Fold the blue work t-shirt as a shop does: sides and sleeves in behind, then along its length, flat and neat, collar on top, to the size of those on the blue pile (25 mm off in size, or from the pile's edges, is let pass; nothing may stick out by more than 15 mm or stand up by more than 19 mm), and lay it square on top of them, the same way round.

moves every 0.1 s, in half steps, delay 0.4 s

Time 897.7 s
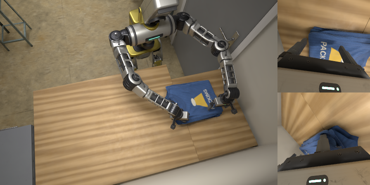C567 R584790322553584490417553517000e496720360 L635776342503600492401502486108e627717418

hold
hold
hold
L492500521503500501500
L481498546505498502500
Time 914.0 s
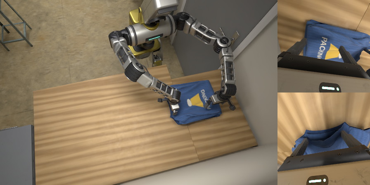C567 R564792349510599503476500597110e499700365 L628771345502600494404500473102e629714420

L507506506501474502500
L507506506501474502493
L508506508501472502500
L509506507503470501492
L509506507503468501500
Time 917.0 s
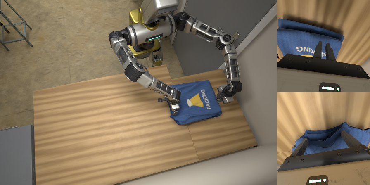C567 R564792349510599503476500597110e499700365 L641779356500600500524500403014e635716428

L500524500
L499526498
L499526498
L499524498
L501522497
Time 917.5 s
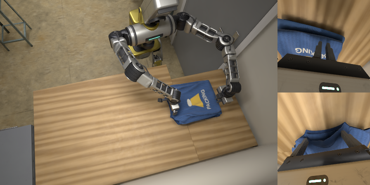C567 R564792349510599503476500597110e499700365 L641782356500600501524500403014e635717427

L502520499
L500518500
hold
hold
hold
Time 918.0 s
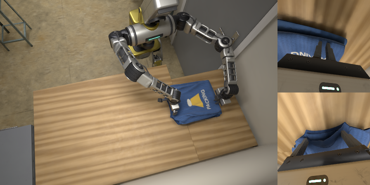C567 R564792349510599503476500597110e499700365 L641789356500600500524500403014e635721426

L502504499
L502508499
L499508498
L499508498
L500510500501500502512
hold
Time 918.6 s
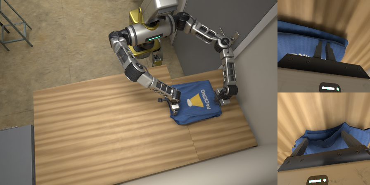C567 R564792349510599503476500597110e499700365 L641790356500600500524500403014e635721426

L498510501500500500500
hold
L500510500500500500513
hold
L501512502
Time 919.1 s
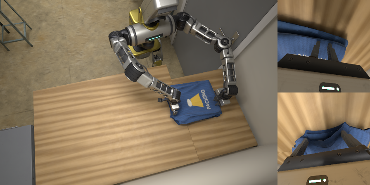C567 R564792349511599503476500597110e499700365 L641791356500600500524500403026e635722426

hold
L499512503503500501512
hold
hold
L501512502
L501512502502500499513
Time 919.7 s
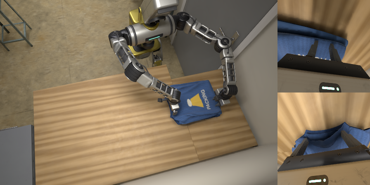C567 R564792349511599503476500597110e499700365 L641791356500600499524499403049e635722426

hold
hold
L501514502
L501514502501500502513
hold
L500512500
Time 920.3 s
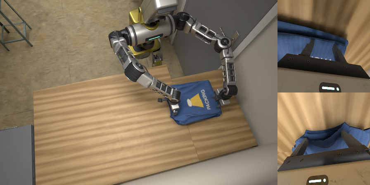C567 R564792349511599503476500597110e499700365 L641791356500600500524500403061e634722426

L500512500502500499500
L500512500502500499513
hold
L500512500
hold
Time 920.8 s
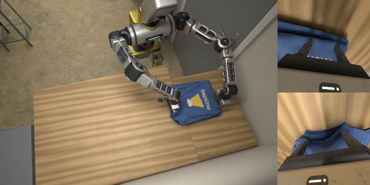C567 R564792349511599502476500597110e499700365 L641791356500600500524500403073e635722426

L500510500503500501513
hold
hold
L500512500502500499500
L500512500502500499513
hold
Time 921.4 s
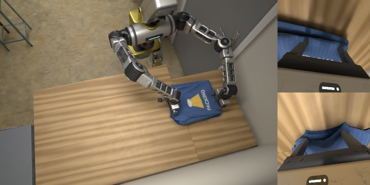C567 R564792349511599502476500597110e499700365 L641791356500600499524499403098e635722427

L501510497
hold
hold
hold
hold
hold
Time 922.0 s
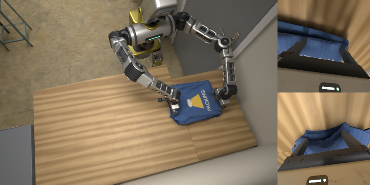C567 R564792349511599502476500597110e499700365 L641791356500600499524499403109e635722427

R497504499 L502508499
R497500499 L502504499
R497496497 L500500500
R499492498 L500496500
R502490499 L499492498
R502490499 L499488498503502501500
R500488500 L499486498
R500486500 L500486500
R500486500 L500484500500502500500
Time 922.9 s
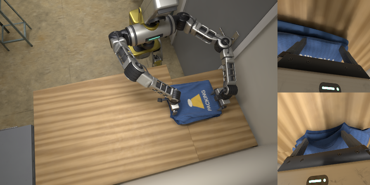C567 R563791348510599502476500597110e498699365 L641790356500600500524500403110e635721427

R500488500 L502484499
R500488500501500502500 L500486500500504500500
R500486500 L500486500
R500486500 L501484502500504500500
R500486500 L500482500500504500500
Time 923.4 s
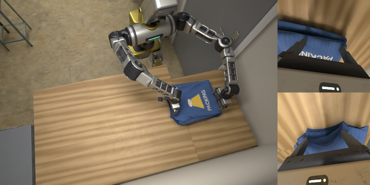C567 R563787348510599502476500597110e498697365 L641786356500600501522501402110e635719426

R502486499 L500484500500504500500
R502486499 L500484500500506500500
R500488500 L500484500500508500500
R500488500 L498484501500512500500
R502490499 L495486504500518500500
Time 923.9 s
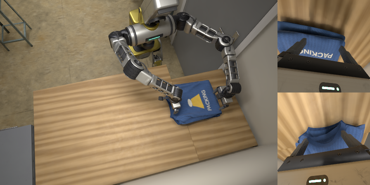C567 R563783348509600503476499597110e497695366 L641781356500600501518501402110e635718427

R504490500 L494486507500522500500
R505488502 L491486510500528500500
R504488500500498500500 L492486512498532501500
R504490500 L490486513497534499500
R507492501500498500500 L490486513499534498500
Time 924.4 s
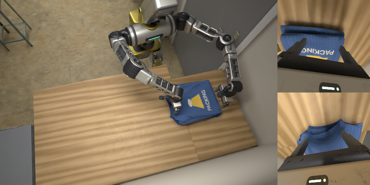C567 R564780348509600503476500597110e497694366 L640778357500600501507501400110e635716428

R507492501 L489488514500536500500
R507492501 L489490514500538500500
R507492501500498500500 L490490513497536499500
R505494502 L490490511497534499500
R504496500 L490492511500532500500
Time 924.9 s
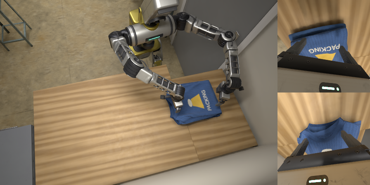C567 R565777349509600503475500597110e498693367 L637773360500600500472500404110e638714433

R504496500500498500500 L490492511500530500500
R504496500 L491494510500528500500
R504496500 L495496509500524500500
L496498506500514500500
hold
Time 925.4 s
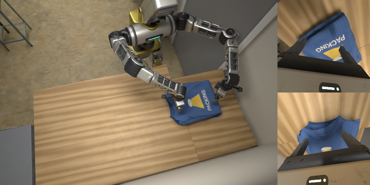C567 R567775349509600503473499596110e499693367 L634771364501600498443499418110e640713436

hold
hold
hold
hold
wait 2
Le498486501
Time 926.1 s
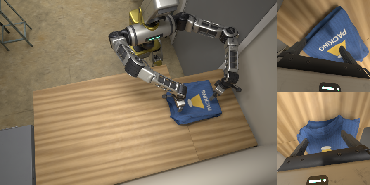C567 R568775349509600503473499596110e499693368 L634770365501600498434499425110e641713438

Le495470498
Le493464499
Le490462498
L500500500e488460499
Le488464497
Le485462496
L500500500e482462495
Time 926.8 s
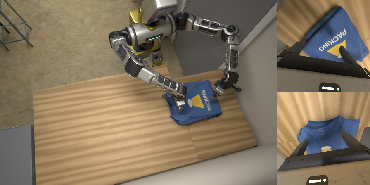C567 R568775349509600503473499596110e499693368 L633770365501600498434499425110e640706437

Le482466493
hold
hold
L501500502500502500492
L501504508500508500500
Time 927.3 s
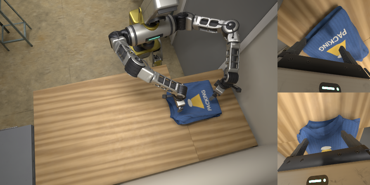C567 R568775349509600503473499596110e499693368 L633770365501600498434499425110e636697436

L501508517500516500482e517514519
L501512523500522500500e524524525
L504516529502526499486e525530528
R500500500 L504518533502530499500e524528531
L504520533500532500485e523528532
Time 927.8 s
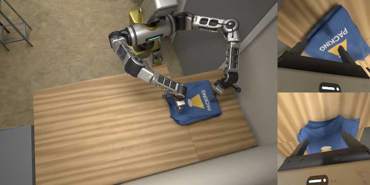C567 R567775349509600503473499596110e499693368 L633771367501600498429499429091e637696437

L503520536501532502500
L503518536503532501489
L504516533502532499500
L502516530502528499492
L502514525500524500500
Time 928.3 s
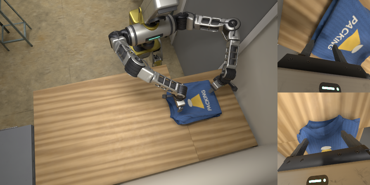C567 R568775349509600503473499596110e499693368 L634776376500600499412499452062e643704446

L502512521501520502500
hold
hold
L500500500
hold
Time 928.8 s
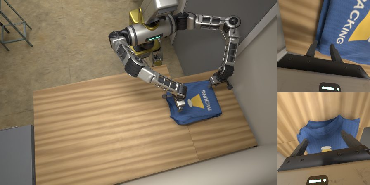C567 R568775349509600503473499596110e499693368 L635780383500600499404500474043e645706451

hold
L500506500
L500512500
L500518500
L500520500499502498500
L500522500e502518495
L500522500e503520497
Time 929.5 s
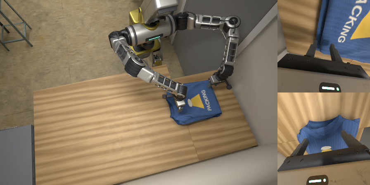C567 R568775349509600503473500596110e499693368 L635781384499600500403499476043e646706453

L501524502e502514499
L500522500
L500518500
L500514500
hold
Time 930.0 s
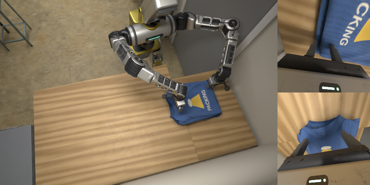C567 R568775349509600503473500596110e499692368 L635787384500600500403500477043e646710452

L500504500
hold
hold
hold
hold
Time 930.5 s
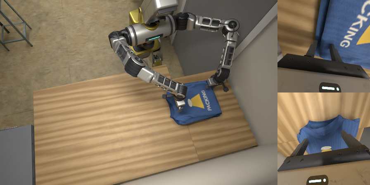C567 R568775349509600503473500596110e499693368 L635791384500600500403500477043e646711451

L500504500
hold
L498504501502500499494
L497504499
L496504500500500500493
L496504500
L496504500500500500494
L493504499
L493504499502500499495
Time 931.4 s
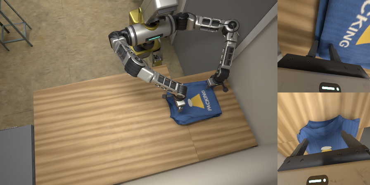C567 R567775349509600503473500596110e499693368 L635791384500600500403500477037e646711450

L493504499
L496506500500500500494
L493504499
L493504499500500500495
L491506500
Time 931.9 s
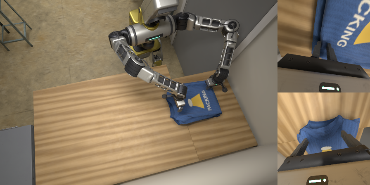C567 R568775349509600503473500596110e499693368 L633791383500600500403500477021e646711450

L491506500500500500496
L491506500
L491506500
hold
hold
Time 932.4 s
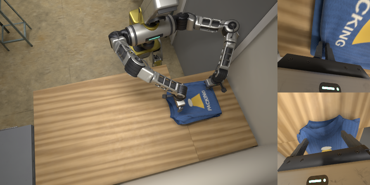C567 R568775349509600503473500596110e499693368 L632791383501600500403501477011e646711449

hold
L498500501501500502497
L497500499
L497500499
L498498501
L498496501501500502500
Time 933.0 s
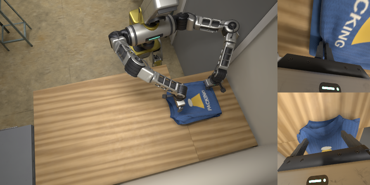C567 R568775349509600503473500596110e499693368 L631791383501600500403501477007e645711449

L498496501
L500496500
L500496500
L503498501
L504498500
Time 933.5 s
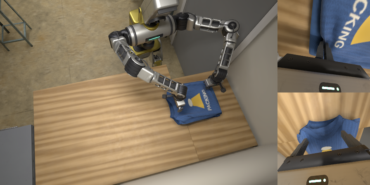C567 R568775349509600503473499596110e499693368 L631790383500600500403500476005e645711449

L507500501
L510500502
L512500503
L515500504
L517500504
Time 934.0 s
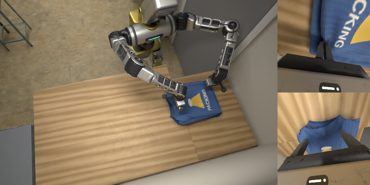C567 R568775349509600503473500596110e499693368 L631789383500600500403500476005e646711449

L517500504
L514500503
L512502503
hold
hold
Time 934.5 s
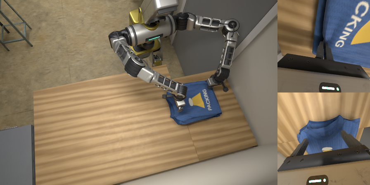C567 R568775349509600503473499596110e499693368 L635789384499600500403499476005e646711451

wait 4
L502502499
L502502499502500499500
L500502500
L500502500
hold
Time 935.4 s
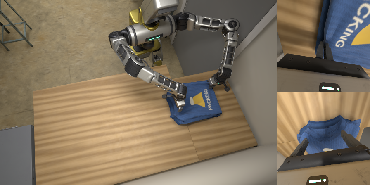C567 R568775349509600503473499596110e499693368 L637789384499600500403500476005e646712452

L501502502499500498510
L503502501499500498504
L507502501500500500519
L514500503
L518500505500500500517
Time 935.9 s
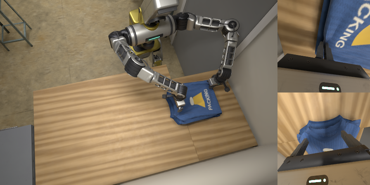C567 R568775349509600503473499596110e499693368 L637790384500600501403500476005e646712451

L515500504
L512498503500500500503
L507490501
L502478499
L499464498
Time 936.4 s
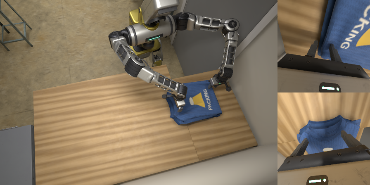C567 R568775349509600503473499596110e499693368 L640790385500600500403500476040e647712453

L497458499
L496464502
L496474500500500500497
L488484497
L478492494500500500490
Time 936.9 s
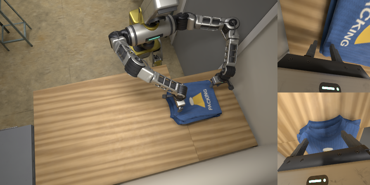C567 R568775349509600503473499596110e499693368 L641784385500600500403500476043e647711454

L468496492e494486487
L462496488500500500491e493484484
L458496488e493492479
L458498490500500500492
L461500491
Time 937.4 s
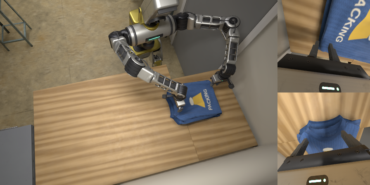C567 R568775349509600503473499596110e499693368 L636779384500600500403500476031e646708454

L466500491
L478500494
hold
hold
hold
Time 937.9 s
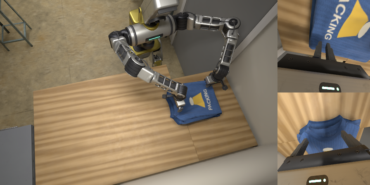C567 R568775349509600503473499596110e499693368 L626778381501600500403501476014e645706449

L500506500
L498514501
L497522499
L497524499
L497526499
L498526501
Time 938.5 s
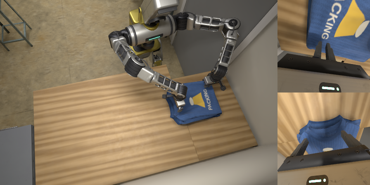C567 R568775349509600503473499596110e499693368 L624779381500600500403500476014e644707448

L498526501501500502500
L497524499
L497522499
L497516499
L498510501
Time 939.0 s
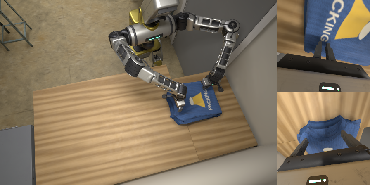C567 R568775349509600503473500596110e499693368 L624785381500600500403500476014e644709446

hold
hold
hold
L500502500
L500504500
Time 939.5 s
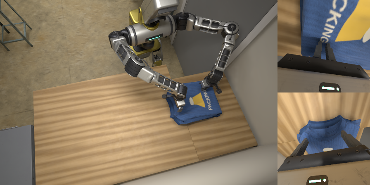C567 R568775349509600503473500596110e499693368 L623790381500600501403500476014e644711445

L500506500
L500506500
L501506502500500500509
L505508502
L510508502500500500514
L512508503
L512508503500500500510
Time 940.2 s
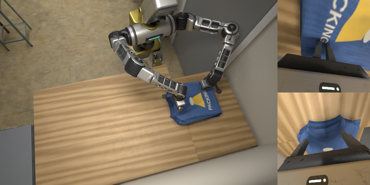C567 R568775349509600503473500596110e499693368 L623791381500600501403500476014e644711445

L515508504
L513508505500500500509
L515508504
L515510504502500499510
L516510506
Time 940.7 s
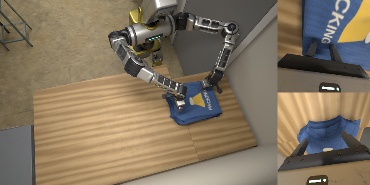C567 R567775349509600503473500596110e499693368 L625791381499600500403499477042e645711446

L516510506502498499510
L518510505
L515510504502500499509
L516510506
L511510506
